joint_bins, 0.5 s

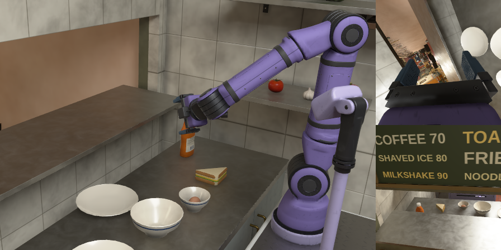R joints -18 -8 18 136 -76 52 29, 634 49 402, 75 -43 -50, -41 29 -87, 94. Camera -6 1253 904, 43 -83 -36, -88 -47 5

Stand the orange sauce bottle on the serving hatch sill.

158 161 95 94 156 90 182 255
